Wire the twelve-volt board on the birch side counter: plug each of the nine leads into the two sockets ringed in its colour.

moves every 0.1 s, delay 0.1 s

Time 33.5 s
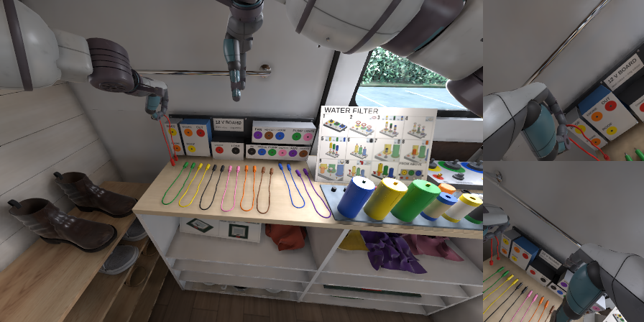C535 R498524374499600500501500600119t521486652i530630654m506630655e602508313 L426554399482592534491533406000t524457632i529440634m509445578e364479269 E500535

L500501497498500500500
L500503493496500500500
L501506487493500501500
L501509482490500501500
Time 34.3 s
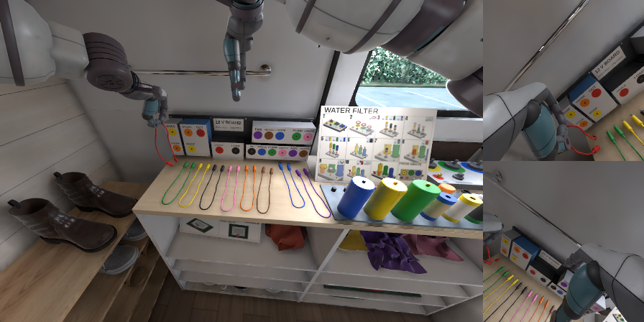C535 R498524374499600500501500600119t521486652i530630654m506630655e602508313 L426559389481597518491516402000t524457632i529440634m509445578e366475267 E500535

L496529468492500501500
L495530468494500500500
L495532468494500500500
L495532469495500500500
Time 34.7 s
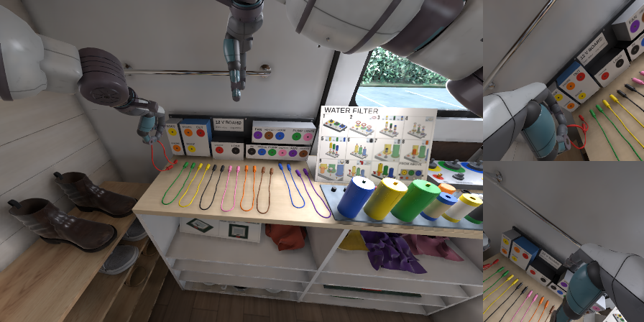C535 R498524374499600500501500600119t521486652i530630654m506630655e602508313 L425572374480598506491504401000t524457632i529440634m509445578e361478263 E500535

L495534472
L495536473498500500500
L495537474
L495537475
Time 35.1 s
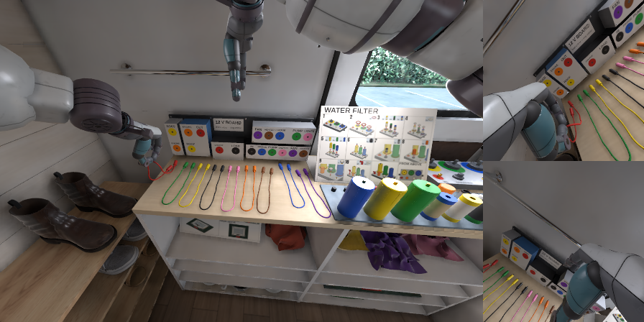C535 R498524374499600500501500600119t521486652i530630654m506630655e602508313 L423586362480598502491500400000t524457632i529440634m509445578e355484260 E500535

L495536476
L495535477
L495532479
L496528481
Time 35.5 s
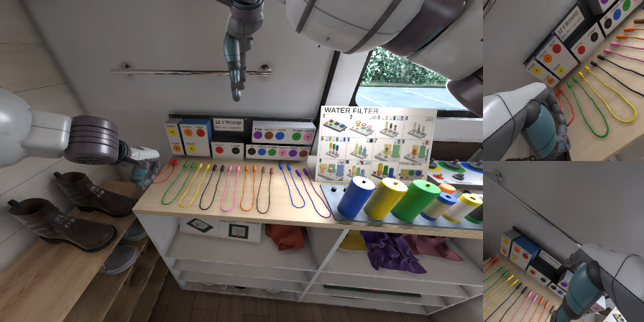C535 R498524374499600500501500600119t521486652i530630654m506630655e602508313 L420601352480598502490500400000t524457632i529440634m509445578e350493259 E500535

L496524483
L497521485
L498516489
L499511492
